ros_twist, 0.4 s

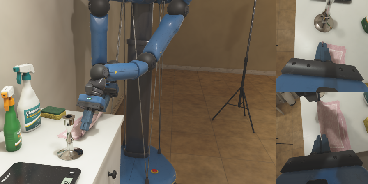R 512 -86 852, 74 -6 -67, -8 -100 0, 6. L 716 -103 850, 58 -10 -81, -17 -99 0, 2. Camera 1662 211 1317, -94 -12 -31, -13 99 4

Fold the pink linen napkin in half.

right_twist: {linear: {x: 0.003, y: 0.044, z: -0.056}, angular: {x: 0.00, y: 0.00, z: 0.01}}
right_gripper: {position: 0.000}
left_twist: {linear: {x: 0.004, y: 0.043, z: -0.056}, angular: {x: 0.00, y: 0.00, z: 0.00}}
left_gripper: {position: 0.000}
